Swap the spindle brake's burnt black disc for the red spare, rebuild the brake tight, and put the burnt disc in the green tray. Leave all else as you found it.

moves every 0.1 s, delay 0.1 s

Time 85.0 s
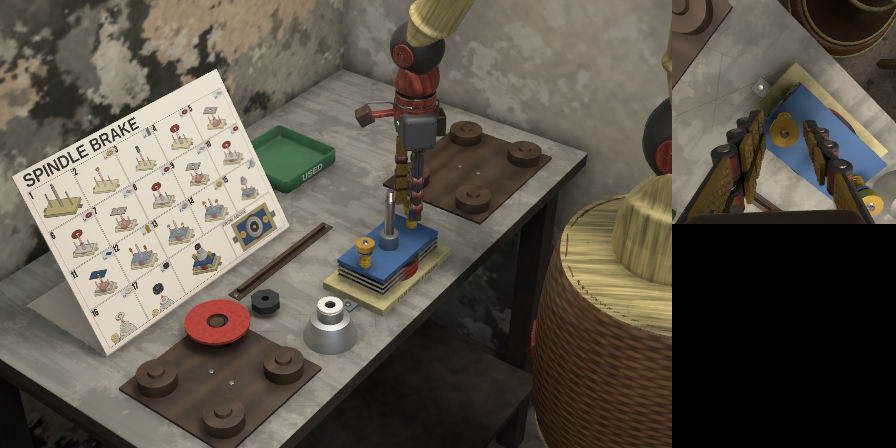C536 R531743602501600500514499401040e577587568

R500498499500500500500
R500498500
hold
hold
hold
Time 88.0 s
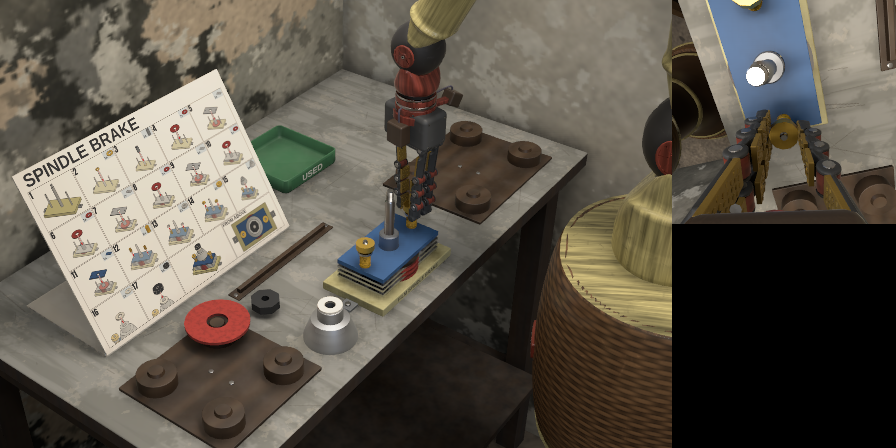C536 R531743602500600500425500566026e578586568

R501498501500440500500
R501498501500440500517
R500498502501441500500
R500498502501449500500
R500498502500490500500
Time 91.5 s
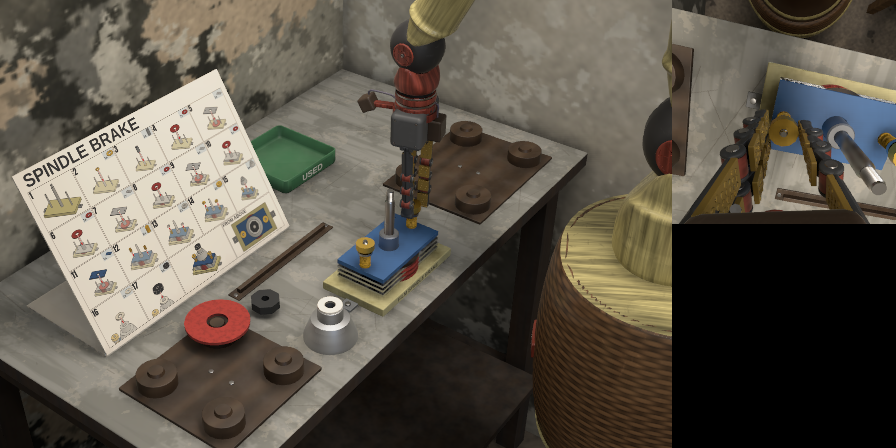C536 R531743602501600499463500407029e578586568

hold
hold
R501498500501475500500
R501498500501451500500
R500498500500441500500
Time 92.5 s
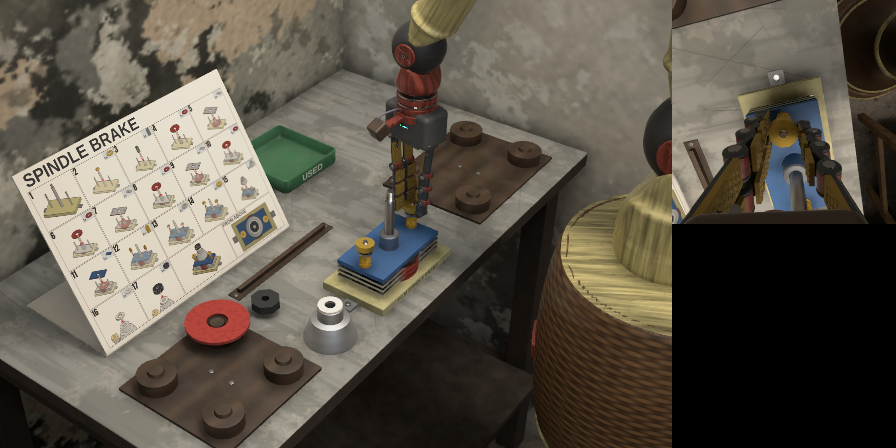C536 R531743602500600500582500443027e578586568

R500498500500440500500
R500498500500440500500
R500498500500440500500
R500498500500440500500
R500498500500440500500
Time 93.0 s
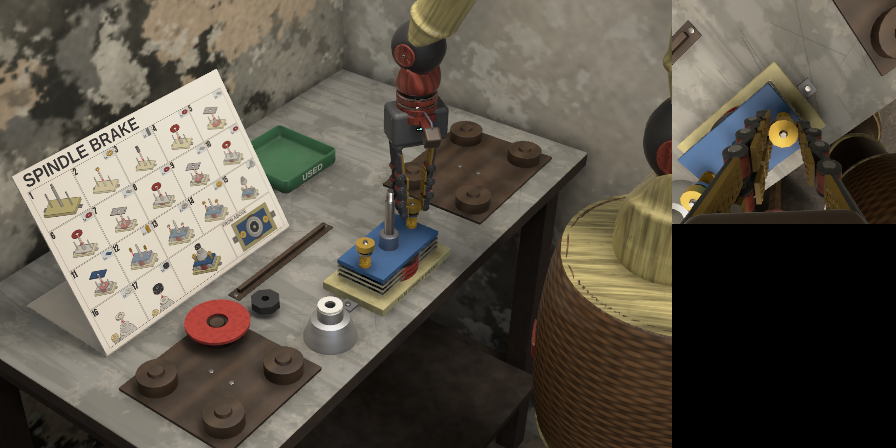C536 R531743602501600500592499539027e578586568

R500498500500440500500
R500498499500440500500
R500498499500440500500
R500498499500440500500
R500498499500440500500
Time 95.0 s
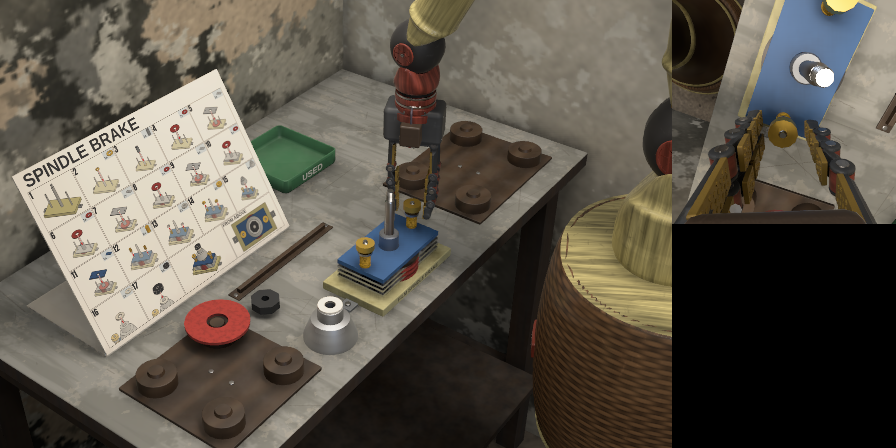C536 R531743602501600500406501533043e578586568

R501498499500560500500
R501499499500560500500
R501499500500560500500
R501499500500560500500
R501498499500560500500
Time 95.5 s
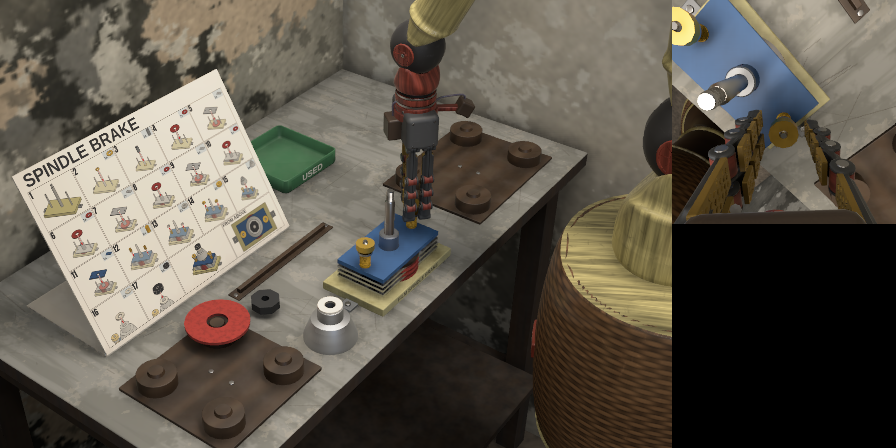C536 R531743602501600500488500599043e578586568

R501498499500560500500
R501498499500560500500
R501499500500560500500
R501499500500560500500
R501499499500560500500
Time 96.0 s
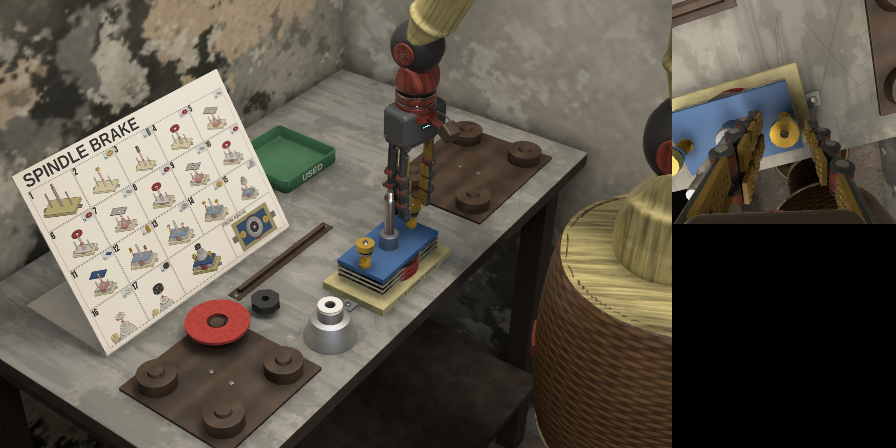C536 R531742602501600500583500555043e578586568

R501498499501560500500
R501498499501560500500
R501498499500560501500
R501499499500560501500
R501499500500560500500
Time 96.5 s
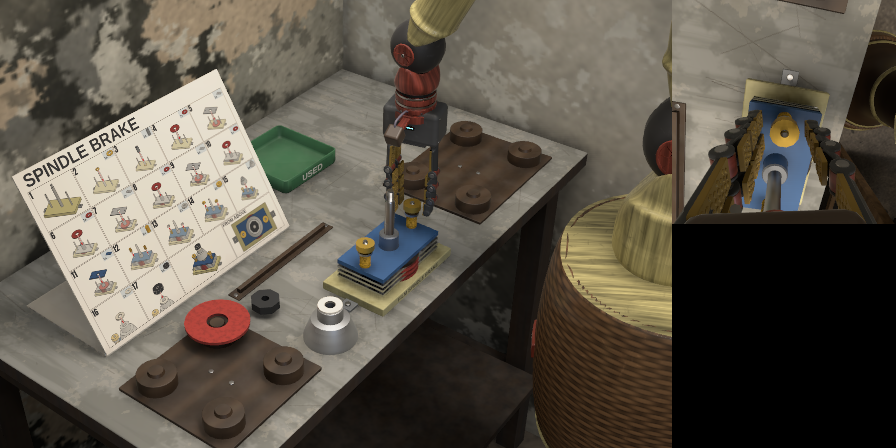C536 R531742602500600500586500450043e578586568

R500499500500560500500
R500498500500560500475
R501498499500560500500
R501498499500556500500
R501499499500535500500
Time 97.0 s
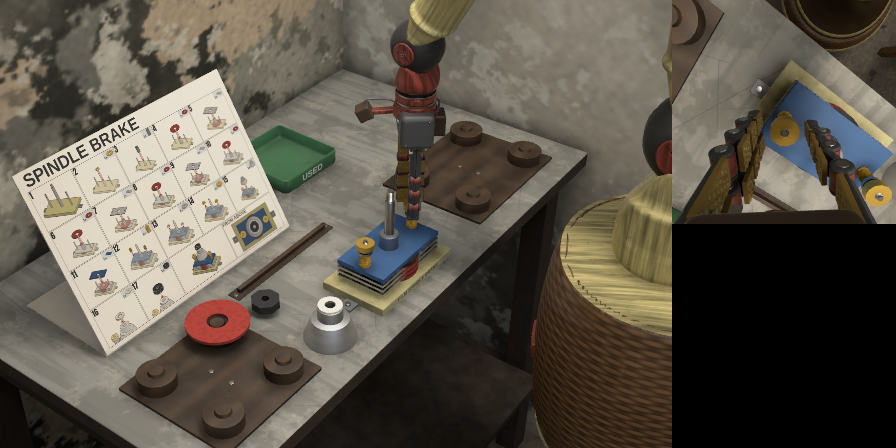C536 R531742602501600500493500400043e578586568

R501499499500513500500
hold
hold
hold
hold
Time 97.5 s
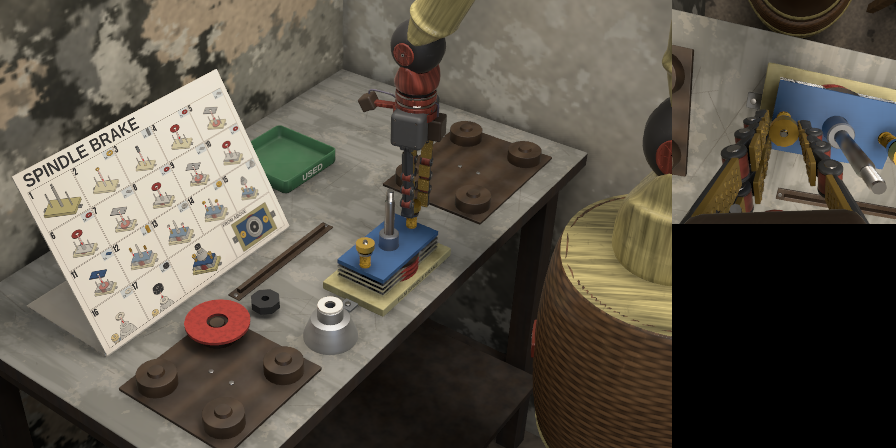C536 R531743602501600500462500407028e578586568

hold
R500498500500475500500
R500498500500451500500
R500498500500441501500
R500498500500440501500
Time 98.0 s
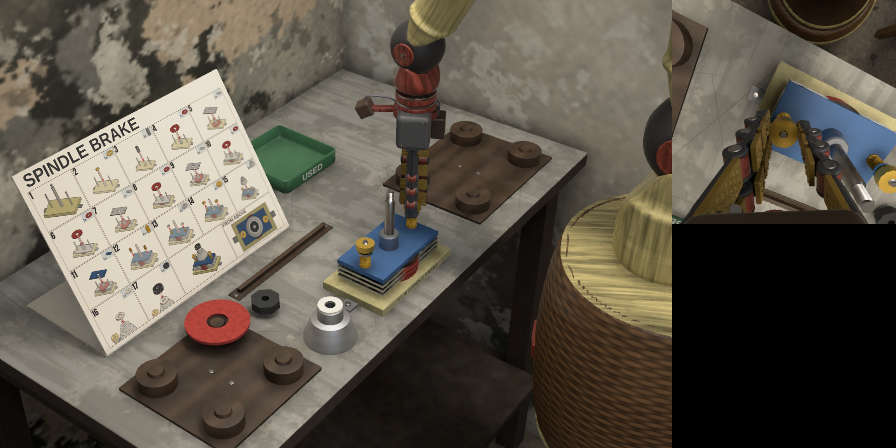C536 R531743602501600499496500400027e578586568

R500498500500439501500
R500498500500439500500
R500498500500440500500
R500498500500440501500
R500498500500440501500
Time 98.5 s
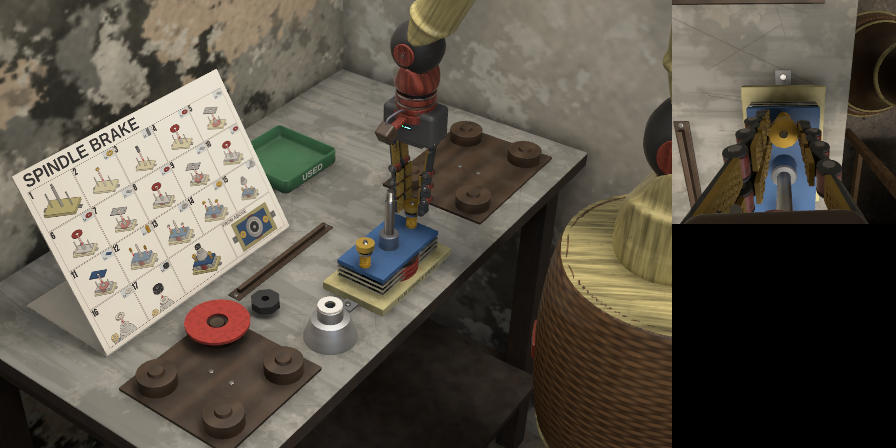C536 R531743602501600500588499452027e578586568

R500498500500440500500
R500498500500440500500
R500498499500439500500
R500498499500439500500
R500498499500440501500
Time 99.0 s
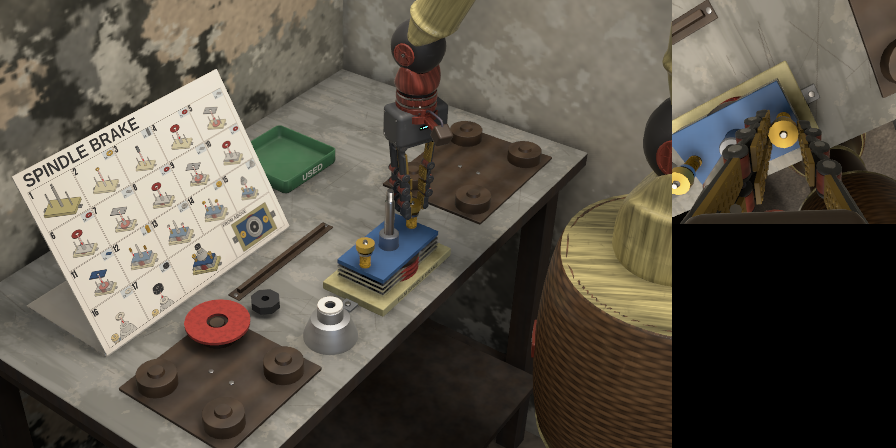C536 R531743602501600500581499558027e578586568

R500498499500440500500
R500498499500440500500
R500498499500440500500
R501498499500440500500
R501498499500440500500
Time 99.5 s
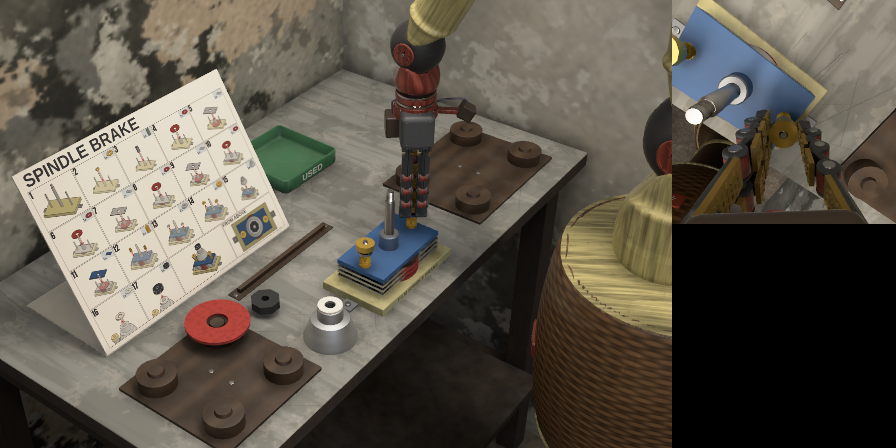C536 R531743602501600500484500599027e578586568

R501498500500440500500
R501498500500440500500
R501498500500440500500
R501498500500440500500
R501498500500440500517
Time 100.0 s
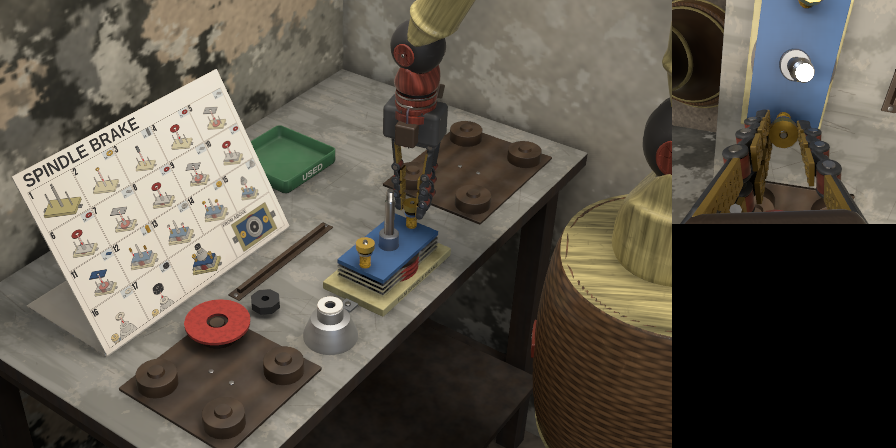C536 R531742602501600500405501530027e578586568

R501498500500439500500
R500498500500447500500
R500498500500489500500
R500498501500534500500
R501498500500556500500
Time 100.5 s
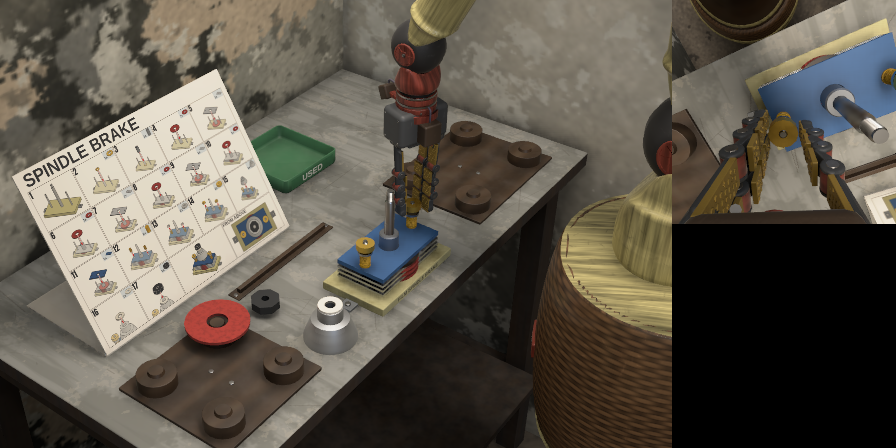C536 R531742602500600500413500450034e578586568

R501498499500560500500
R502498499500560500500
R502499499500560500500
R501499499500560500500
R500499499500560500500
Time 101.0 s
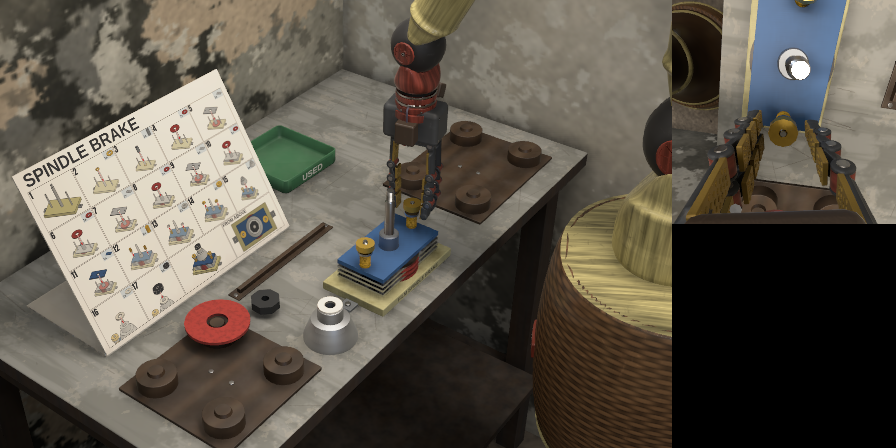C536 R531742602501600500421500562044e578586568

R501499500500560500500
R501498500500560500500
R501498499500560500500
R501498499500560500500
R501499499500560500500
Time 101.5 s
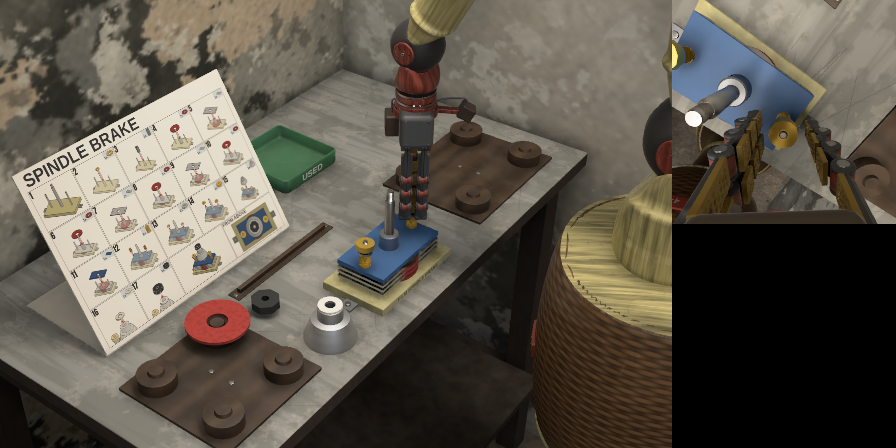C536 R531742602501600500509500600044e578586568

R501499500500560500500
R501499500500560500500
R501498499500560500500
R501498499500560500500
R501498499500560500500
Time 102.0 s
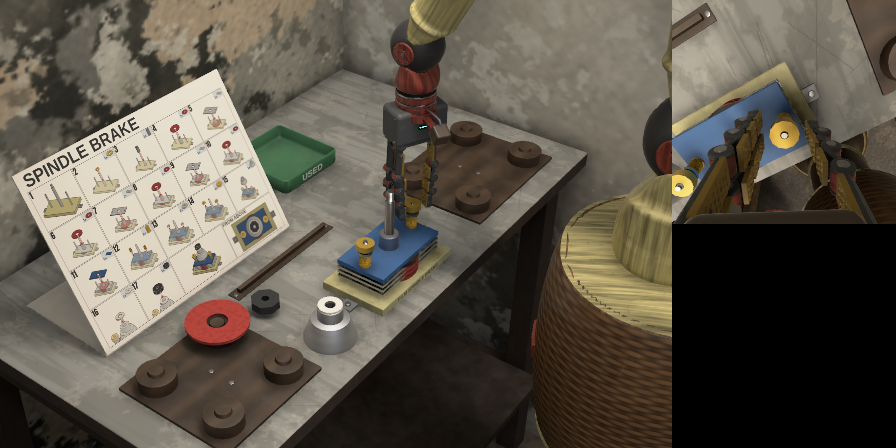C536 R531742602501600500593499536044e578586568

R501499500500560500500
R501499500500560500500
R501498499501560500500
R501498499501560500500
R501498499500560500500
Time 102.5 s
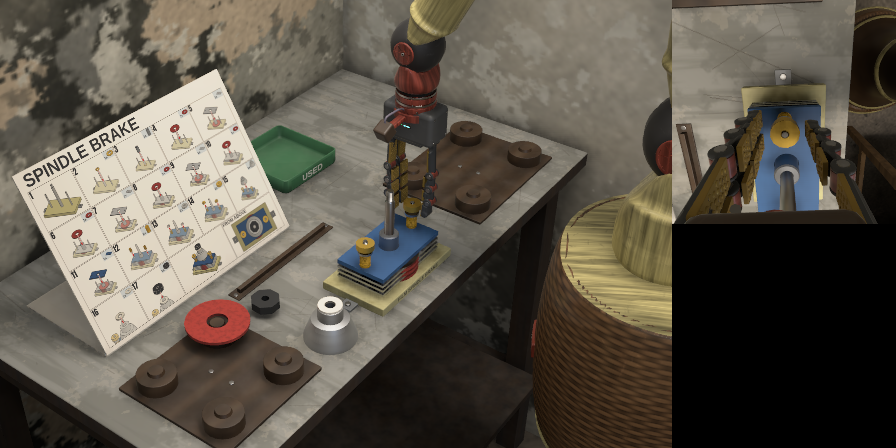C536 R531742602501600500565500424044e578586568

R501499499500560500474
R500499500500560500500
R500499499500556500500
R501498499500535500500
R501498499501513500500
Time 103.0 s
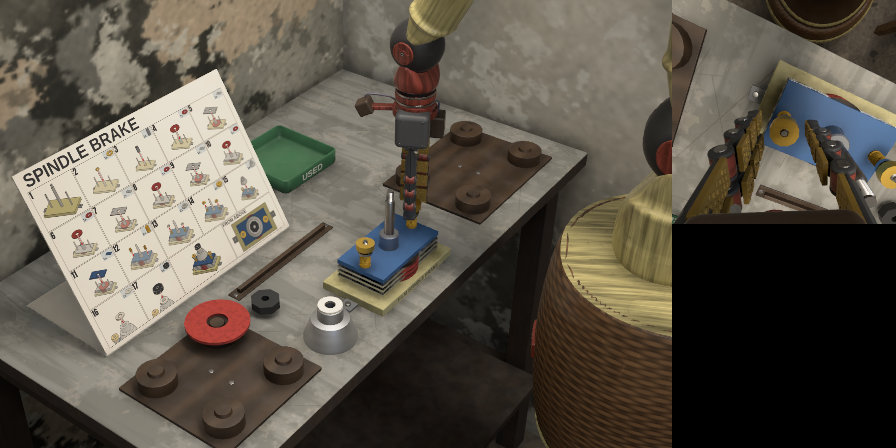C536 R531742602501600499467500406044e578586568

hold
hold
R501499500
hold
hold
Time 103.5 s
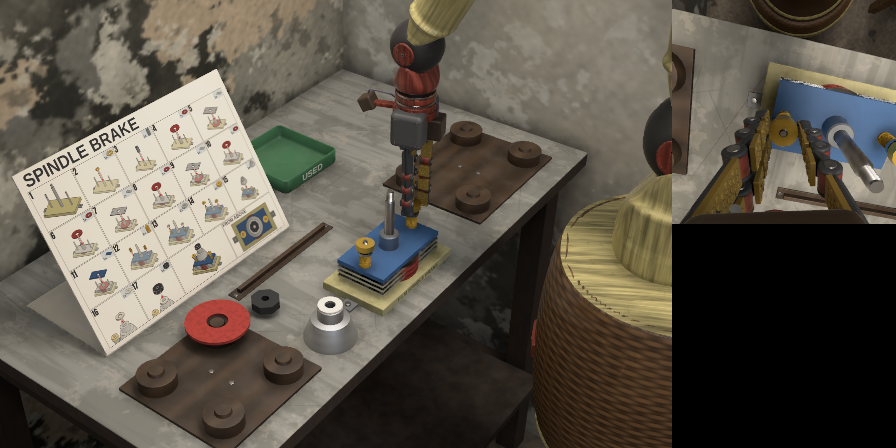C536 R531742602501600500463500407028e578586568

R501499500500475500500
R501498500500450500500
R501498500500440500500
R501498500500440501500
R501498500500440500500
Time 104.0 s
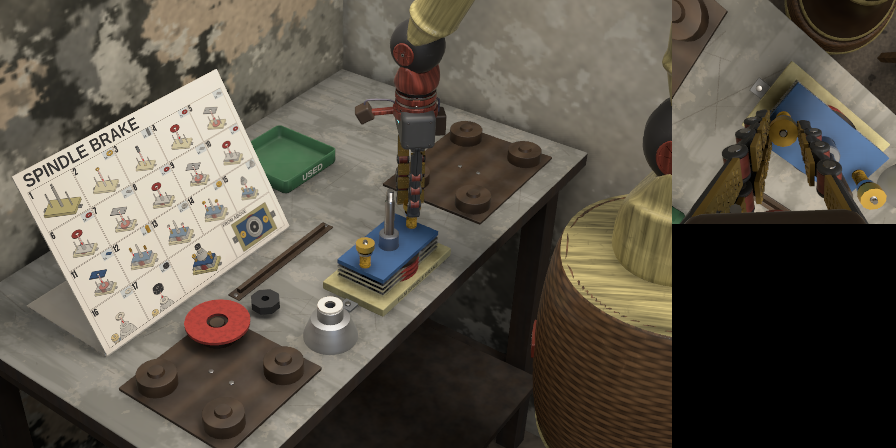C536 R531742602501600500519500402027e578586568

R500498501500440500500
R500498501500440500500
R500498501500440500500
R500498501500440500500
R500498500500439500500
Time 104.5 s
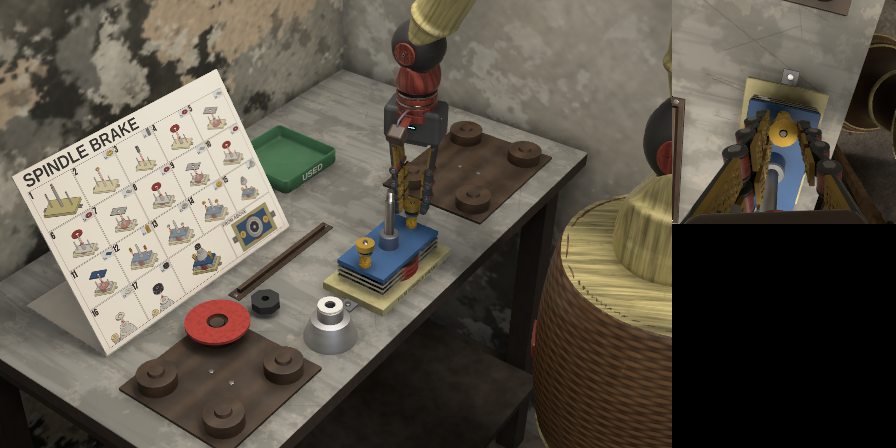C536 R531742602501600500596499474027e578586568

R500498500500439500500
R499498500500440500500
R499498500500440500500
R499498500500440500500
R499498500500440501500
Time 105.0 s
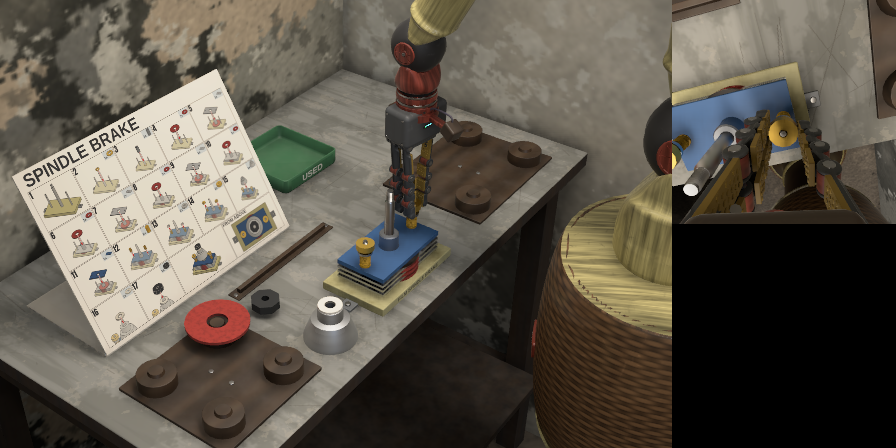C536 R531742602501600500566500575027e578586568

R500498499500440501500
R500498499500439501500
R500498499500439500500
R500498499500440500500
R500498499500440500500
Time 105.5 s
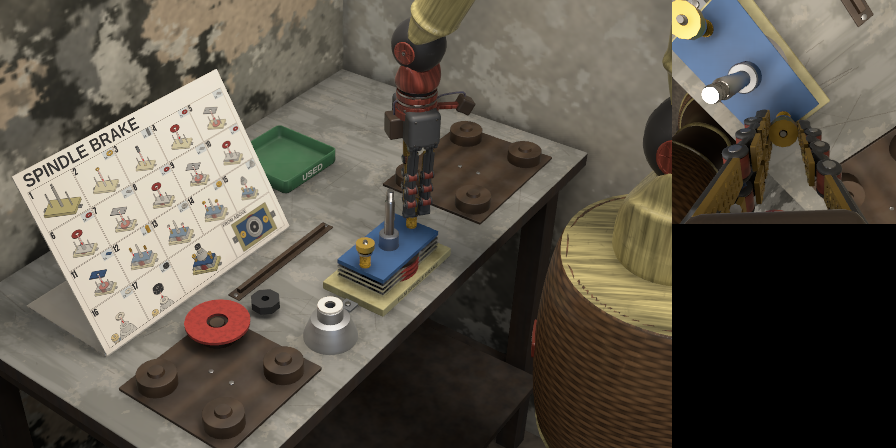C536 R531742602501600500461500592027e578586568

R500498499500440501500
R500498499500440501500
R500498499500440500500
R501498499500440500516
R501498499500440500500
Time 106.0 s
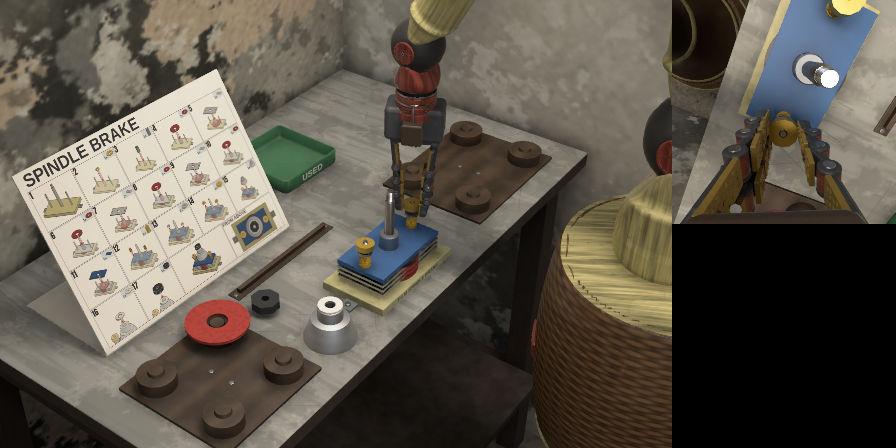C536 R531742602501600500400501507027e578586568

R501498500500447500500
R501498500500488500500
R501498500500533501500
R501499499500555501500
R501499499500559500500
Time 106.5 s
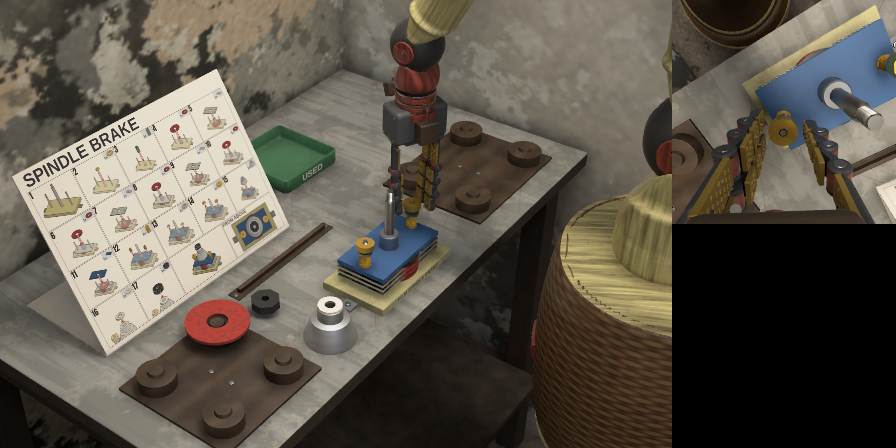C536 R531742602500600500406500465043e578586568

R501498499500559500500
R501498499500559500500
R501499499500559500500
R501499500500559500500
R501499500500559500500
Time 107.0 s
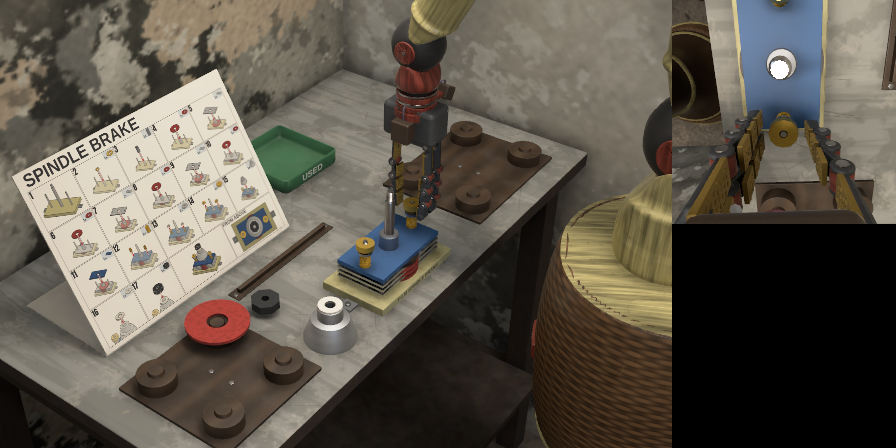C536 R531742602500600500426500567043e578586568

R501498500500559500500
R501498499500559500500
R501498499500559500500
R501499499500559500500
R501499500500559500500
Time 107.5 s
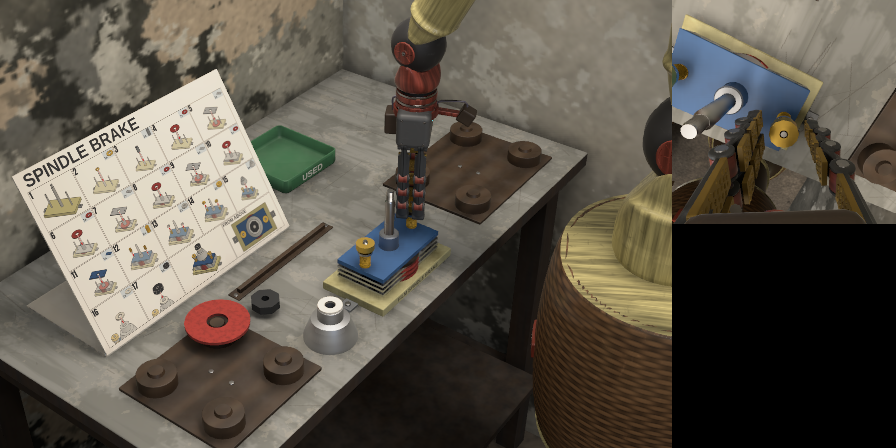C536 R531742602500600500526500597043e578586567

R501499500500559500500
R501498499500559500500
R501498499500559500500
R501498499500559500500
R500499500500559501500
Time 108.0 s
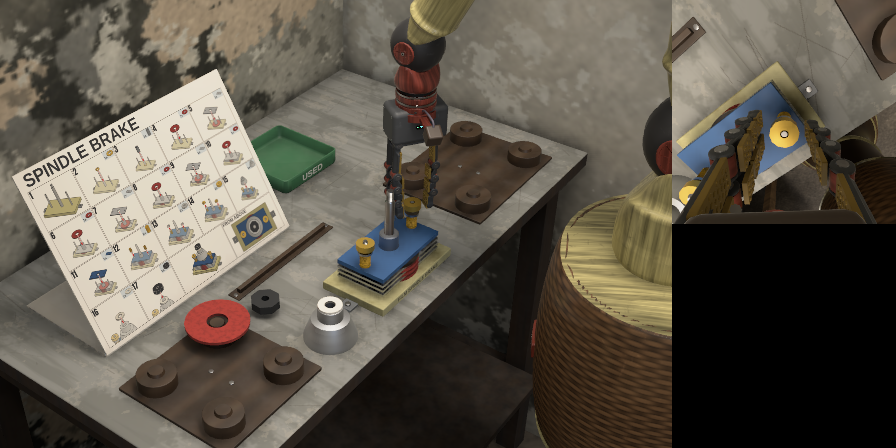C536 R531742602501600500598499522043e578586568

R500499500500559501475
R501499499500559500500
R501498499500555500500
R501498499500534500500
R501498499500513500500
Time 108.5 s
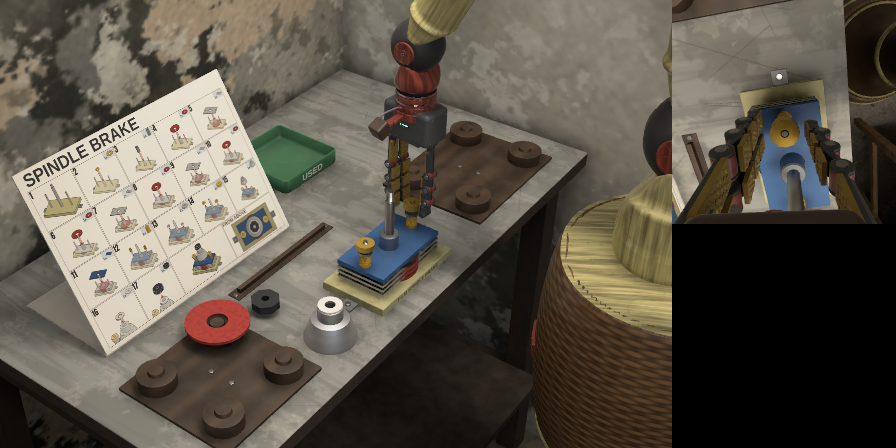C536 R531742602500600500566500425041e578586568

hold
hold
hold
hold
R500498500500475500500
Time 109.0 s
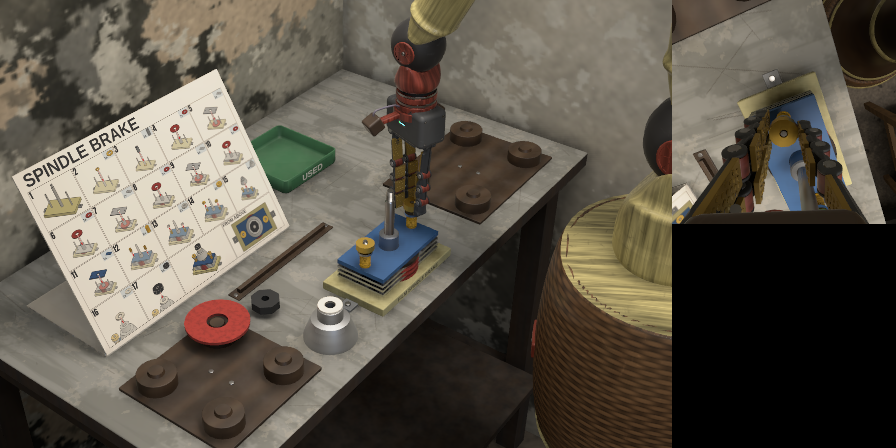C536 R531742602501600500557499418027e578586568

R500498500500451500500
R500498500500441501500
R500498500500441501500
R500498500500441500500
R500498500500440500500
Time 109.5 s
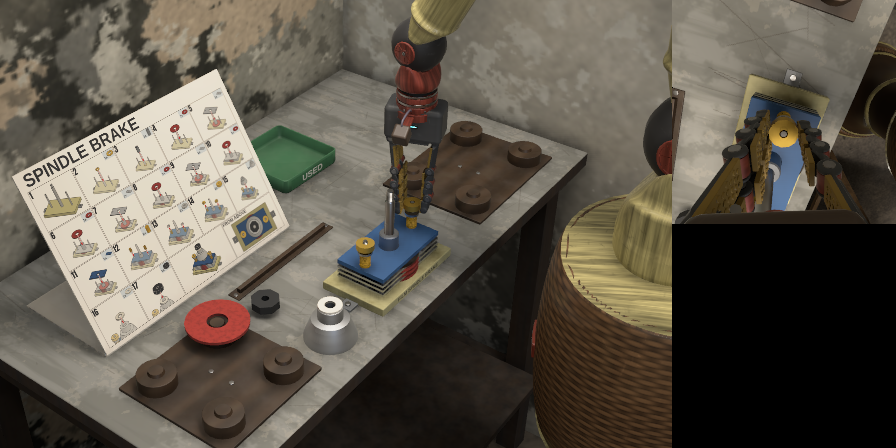C536 R531742602500600500598499481027e578586568

R500498500500440500500
R500498500500440501500
R500498499500440501500
R500498499500440500500
R500498499500441500500
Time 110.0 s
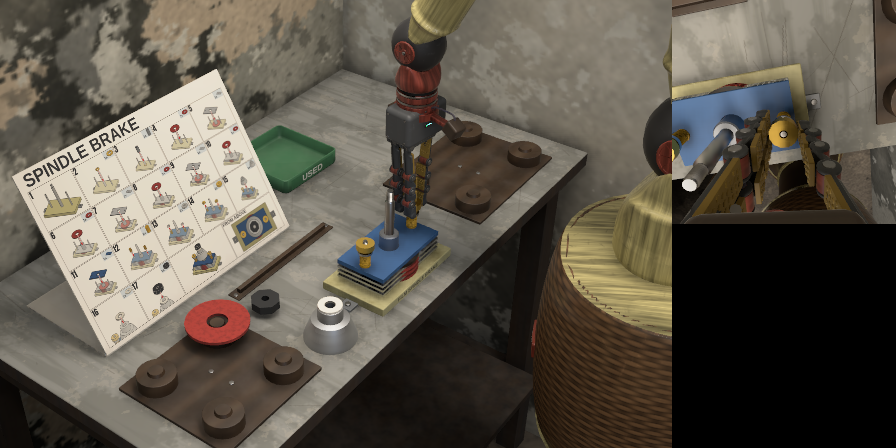C536 R531742602500600500562500579027e578586568

R500498499500441500500
R500498499500440501500
R500498499500440501500
R501498499500441501500
R501498500501441500500
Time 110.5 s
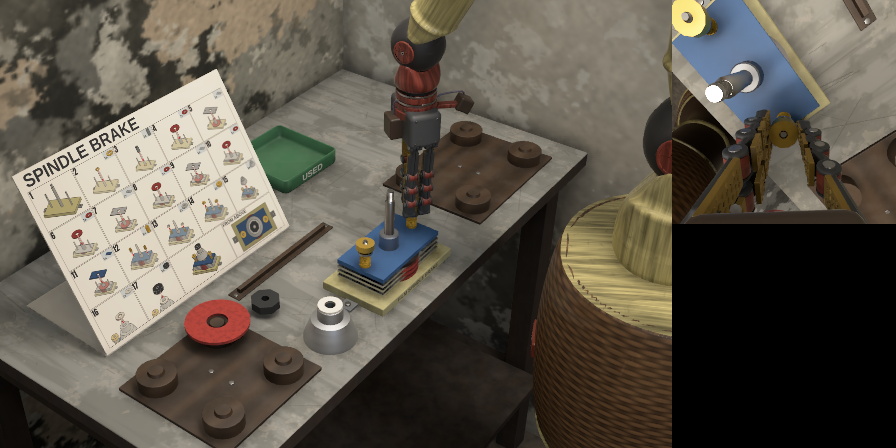C536 R531742602501600499458501591027e578586568

R501498500501441500500
R501498500500441500500
R501498500500441501500
R501498500500441501500
R501498500500441500500
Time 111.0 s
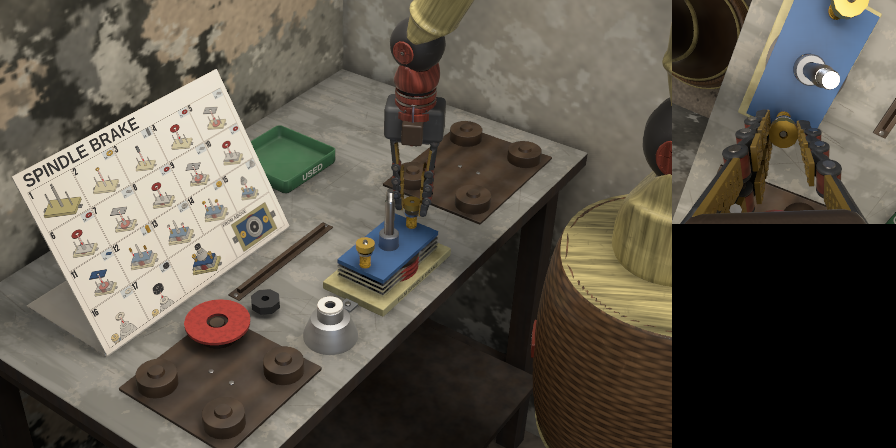C536 R531742602501600500400501505027e578586568

R500498500500445500500
R500497500500465500500
R501496500501487501500
R500496500
hold
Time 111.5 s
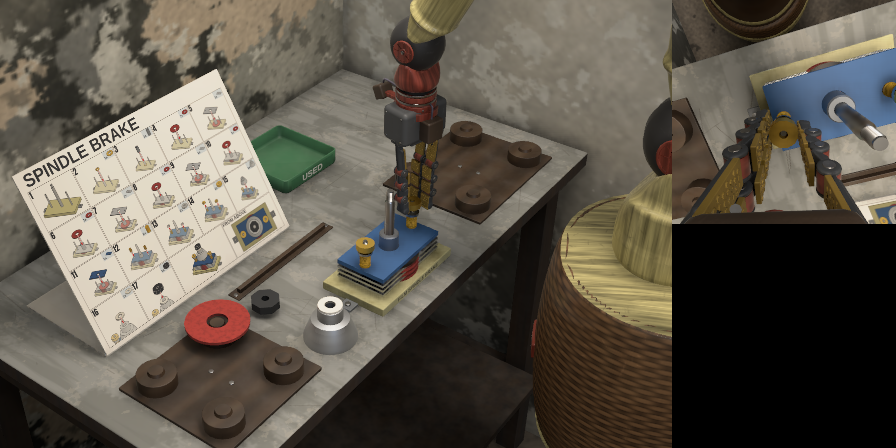C536 R531741602501600500424500435027e579585567

hold
R501498500500500500500
R501497500
R501492500
R500487501
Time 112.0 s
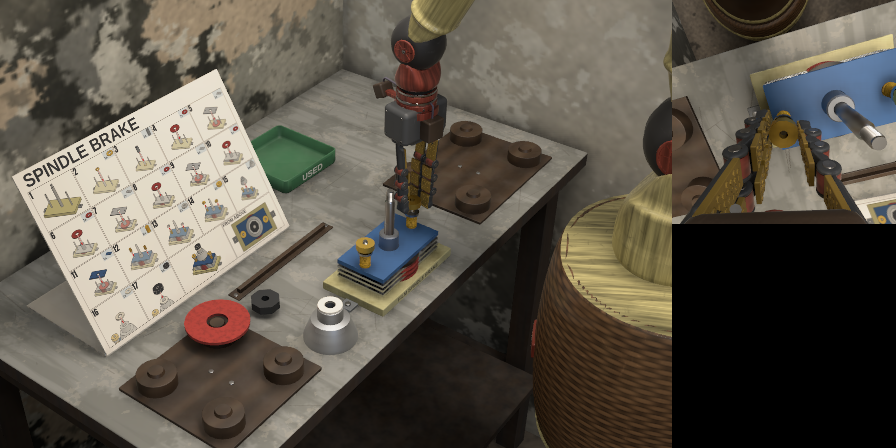C536 R531741602501600500424500435027e579585567

R498486506
R495488512500503500500
R496493511500515500500
R497498510500529500500
R498500509500541500500
